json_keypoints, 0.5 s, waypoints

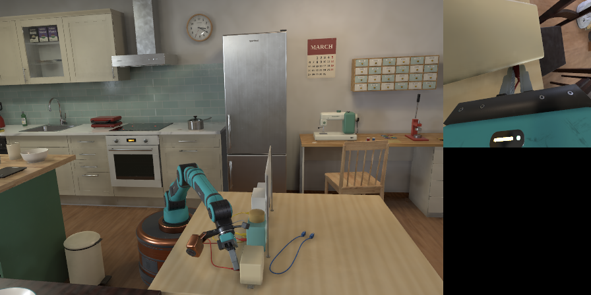R 1228 243 47, 62 16 -77, 78 -25 58, 12. Base. Camera 2370 65 776, -97 12 -22, 13 99 -4
{"arm": {"points": [1153.4, 223.2, 138.5, 1215.7, 246.9, 37.5, 1240.3, 238.9, 55.7]}, "base": [0.0, 0.0, 0.000]}

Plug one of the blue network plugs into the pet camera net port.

{"arm": {"points": [1151.4, 222.6, 141.1, 1206.6, 248.6, 34.8, 1245.2, 235.9, 63.4]}, "base": [0.0, -0.1, 0.000]}
